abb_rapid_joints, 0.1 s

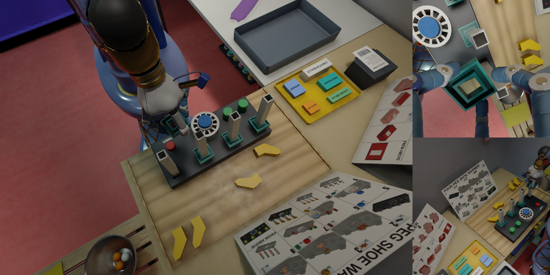R joints -29 -8 -22 118 -2 57 59, 422 38 295, 21 5 -98, 61 -79 9, 49, tips 0 -37 146, 20 11 143, -32 20 146. Torso joints 520. Base. Camera 660 16 726, -37 14 -92, 48 88 -6
MoveAbsJ [-28.5,-7.9,-21.7,117.6,-1.5,57.2,58.9], vmax, fine, tool0;
g_MoveTo 48.6;
Set_thumb [0.0,-36.5,146.3];
Set_index [19.9,11.3,143.5];
Set_middle [-31.8,19.8,146.4];
Set_torso [520.0];
Set_base [0.0,0.0,0.0];

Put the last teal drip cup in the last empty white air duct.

MoveAbsJ [-24.5,-3.8,-25.4,113.4,-1.1,57.1,58.5], vmax, fine, tool0;
g_MoveTo 33.2;
Set_thumb [0.0,-27.2,144.1];
Set_index [20.0,11.7,143.4];
Set_middle [-22.7,7.7,143.1];
Set_base [0.0,-0.1,0.0];
